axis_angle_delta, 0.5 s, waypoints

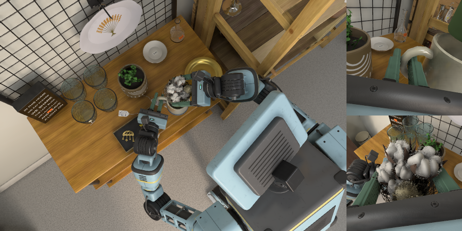R 553 100 313, 53 66 -53, 80 -60 3, 78. L 612 139 147, 64 -76 -15, -77 -64 -2, 14. Camera 325 281 1399, 15 -11 -98, -59 -81 0

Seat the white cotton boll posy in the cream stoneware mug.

right position: 0.3 -0.5 0.1; rotation: 0.30 -0.33 -0.89 0.3; gripper: 7.6
left position: 0.2 -0.2 0.0; rotation: -0.53 0.85 -0.02 0.4; gripper: 0.0
